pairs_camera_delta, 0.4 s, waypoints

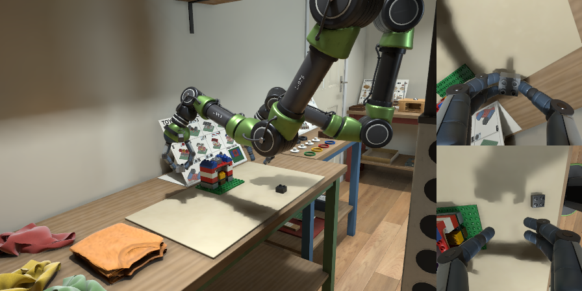R 157 49 1275, 5 97 26, 78 13 -62, 45, tips 0 -32 145, 12 30 146, -12 30 147. L -135 70 1194, 7 97 25, -98 11 -18, 26, tips 0 22 145, 12 -21 146, -12 -22 146. Base. Camera 1317, -4 -96 -26

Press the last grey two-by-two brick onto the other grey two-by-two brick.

R: position x=+78 y=+61 z=-17 rotation rx=-0.5 ry=-0.3 rz=-0.5 grip=+1 thumb thumb_x=+0 thumb_y=+0 thumb_z=+0 index index_x=+0 index_y=+0 index_z=+0 middle middle_x=+0 middle_y=+0 middle_z=+0 | L: position x=+79 y=-49 z=+91 rotation rx=+1.6 ry=+33.9 rz=+7.5 grip=-14 thumb thumb_x=+0 thumb_y=-15 thumb_z=-5 index index_x=+0 index_y=+14 index_z=-4 middle middle_x=+0 middle_y=+12 middle_z=-4 | base forward=+0 left=+0 turn_left=+0.0
